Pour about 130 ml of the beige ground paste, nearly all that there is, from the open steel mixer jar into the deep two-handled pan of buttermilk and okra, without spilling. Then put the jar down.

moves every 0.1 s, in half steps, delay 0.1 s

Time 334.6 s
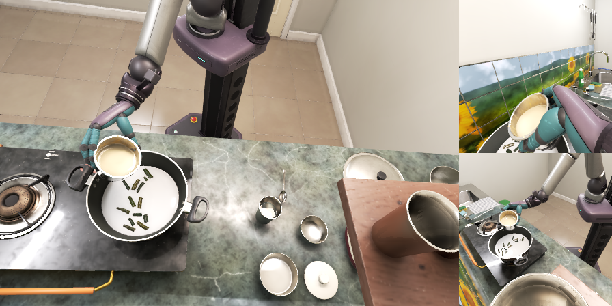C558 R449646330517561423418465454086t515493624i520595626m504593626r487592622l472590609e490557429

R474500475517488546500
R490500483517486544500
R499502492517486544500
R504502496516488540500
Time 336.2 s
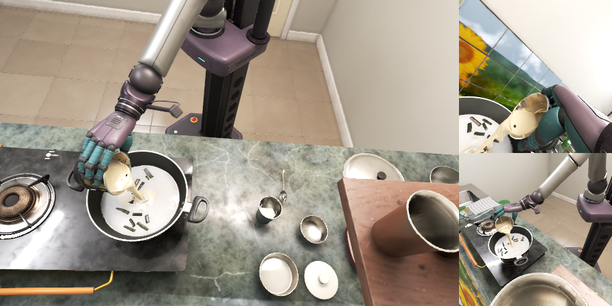C558 R449649324475580445473440425086t517494625i520595626m504593626r487592622l472590609e506562422

R516500500512490535500
R518498500512490535500
R518498498514488536500e545516491
R518496500514488536500
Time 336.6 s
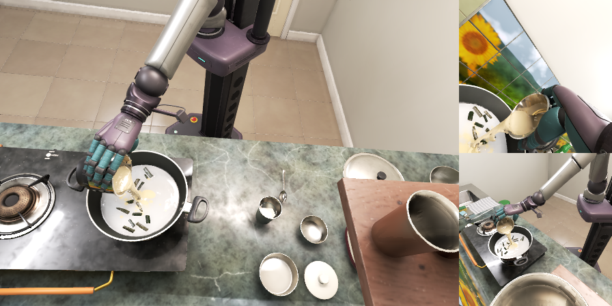C558 R451649324462578449490442419086t518494625i520595626m504593626r487591622l472590609e513564421

R518494500516488538500
R520494500516488540500
R522492500518488542500
R524494501517488544500
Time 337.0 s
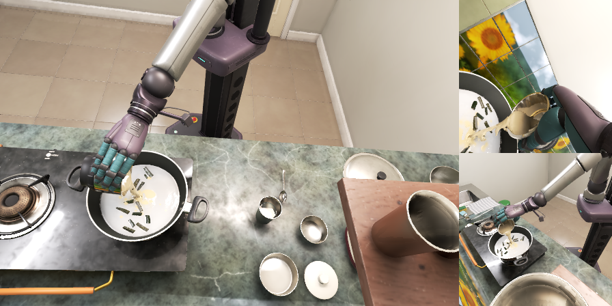C558 R454649323450573453506449414085t518494625i520595626m504593626r487591622l472590609e520566420

R524496501517486544500
R522498502516488542500
R518498504512490535500
R514498503509492527500
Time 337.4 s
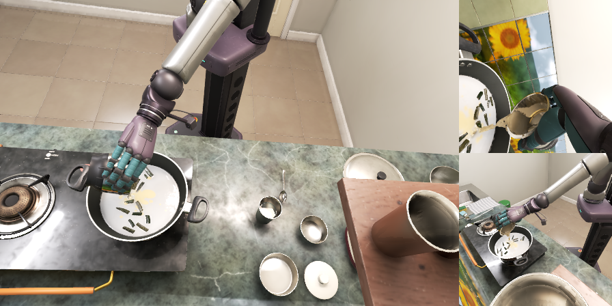C558 R457649323438564456522460411085t518494625i520595626m504593626r487591622l472590609e528569420

R510496503506494517500
hold
hold
R500496504500500502500
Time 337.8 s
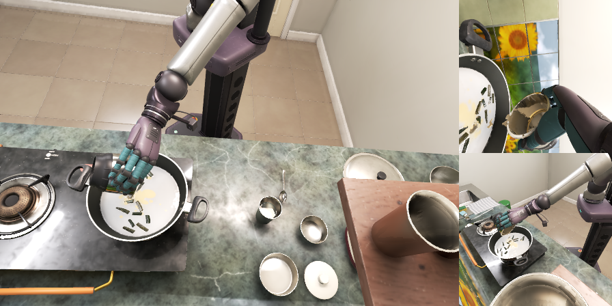C558 R458649323435561456527464411085t518494625i520595626m504593626r487591622l472590609e531570420

hold
hold
hold
hold
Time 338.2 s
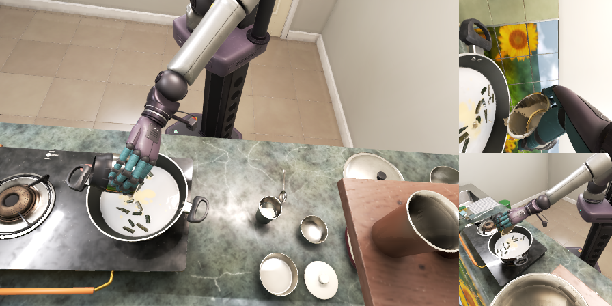C558 R458648323434561456527465411085t518494625i520595626m504593626r487591622l472590609e531570420

R495496506496502496500t497546500m500481497r501494500
R493496505495504489500
R487494507490508477500
R483494506485510468500
